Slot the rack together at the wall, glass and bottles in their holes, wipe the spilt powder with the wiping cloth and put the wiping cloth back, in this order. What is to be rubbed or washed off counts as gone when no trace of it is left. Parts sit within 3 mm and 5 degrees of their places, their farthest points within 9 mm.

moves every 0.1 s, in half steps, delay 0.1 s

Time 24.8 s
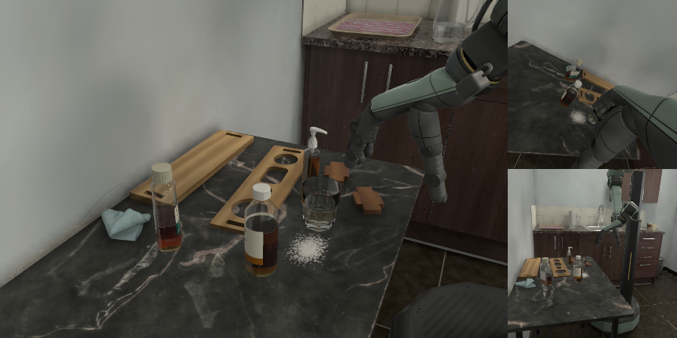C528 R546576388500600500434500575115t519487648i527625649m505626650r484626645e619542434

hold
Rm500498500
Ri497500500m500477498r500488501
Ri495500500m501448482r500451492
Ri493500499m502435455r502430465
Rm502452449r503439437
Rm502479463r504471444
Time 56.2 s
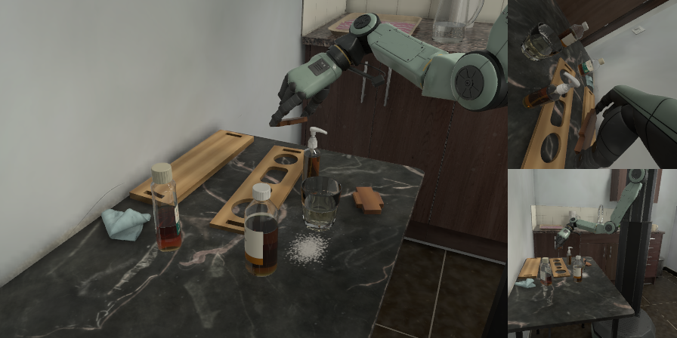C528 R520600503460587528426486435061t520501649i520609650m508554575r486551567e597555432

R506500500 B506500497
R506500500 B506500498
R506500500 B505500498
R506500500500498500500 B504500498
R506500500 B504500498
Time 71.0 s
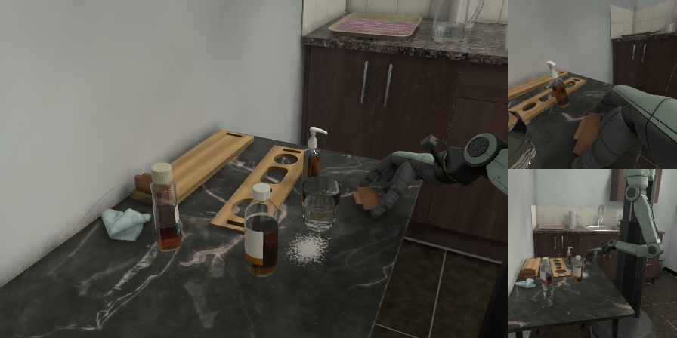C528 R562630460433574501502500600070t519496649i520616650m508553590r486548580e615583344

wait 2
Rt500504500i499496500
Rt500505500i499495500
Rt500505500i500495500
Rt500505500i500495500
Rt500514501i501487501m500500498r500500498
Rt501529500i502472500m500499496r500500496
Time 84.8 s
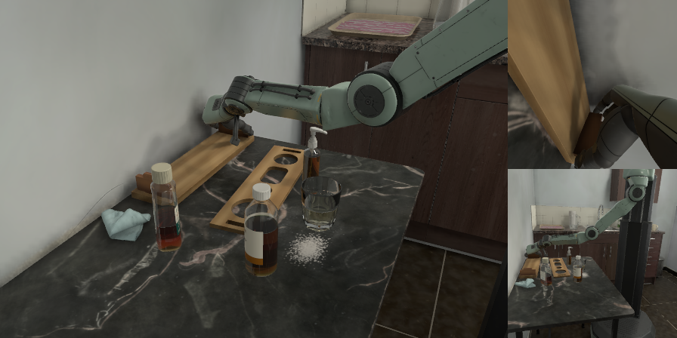C528 R483624543535567566412500547061t520502649i519610650m508555576r486551567e555565439

Rt501543495
hold
hold
R499500499
R499502499t500542495
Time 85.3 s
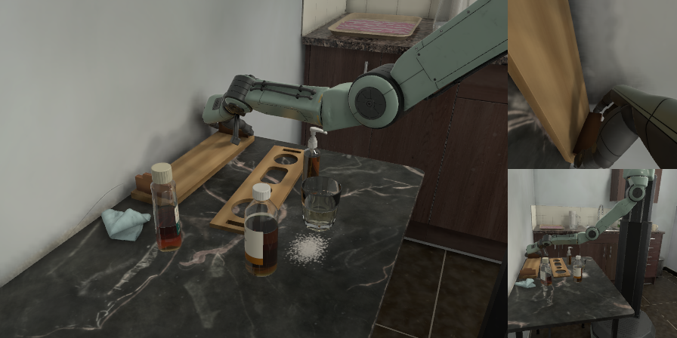C528 R483624543534567566411500546061t519502649i519610650m508555576r486551567e555565438

hold
hold
R501500499
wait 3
Rt499522500i501479501
Rt501500500i500500501
Rt500499500i500501500
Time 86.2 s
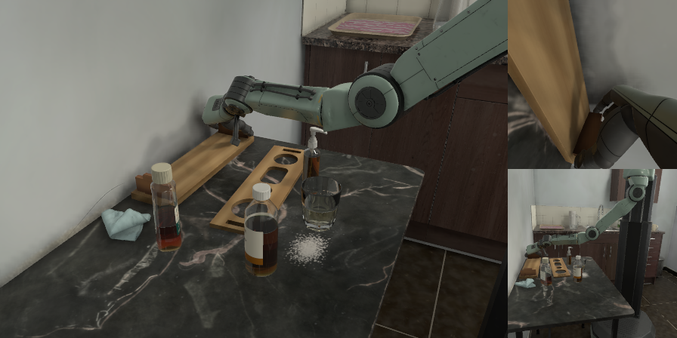C528 R483625543534567566411500546062t519502649i519612650m508555576r486551567e555565438

hold
Rt499500500i500500499
Rt500499500
Rt500496500i500504500m500500501r500500501
Rt500494500i500506501m500499506r500498506
Rt500496500m500500507r500497508
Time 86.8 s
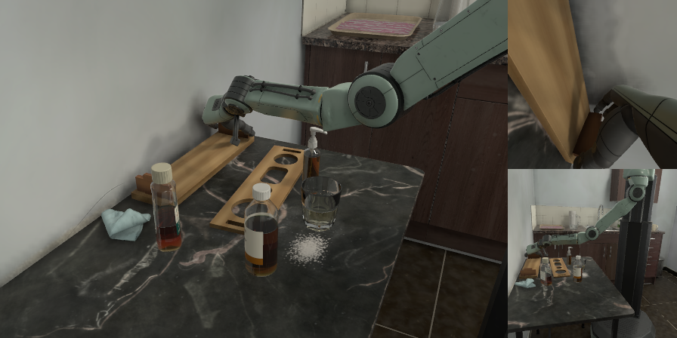C528 R483625543534567566411500546071t519496648i519617650m508554578r486551569e554564439

Rt501500500i501500500m500500507r500497508
Ri500497500m500500506r500499506
Ri500498500m500499505r500500504
R500488500499500501500m500499505r500500503
R500470500m500499503
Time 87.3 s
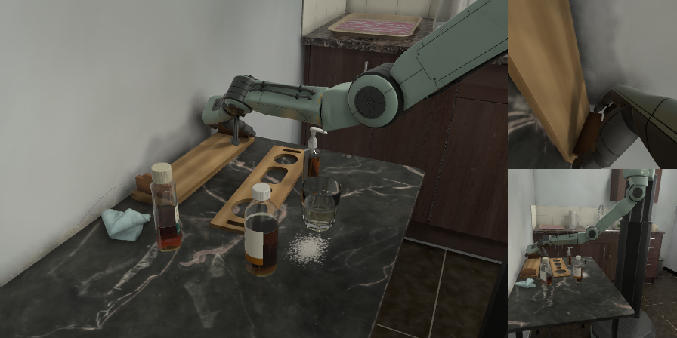C528 R482624543534567565411500546070t520496648i519617650m508553588r486548579e555565438

R506448500501500501500
R516432496503500503500
R527436488
R542458480500502500500
R539488480500502497500
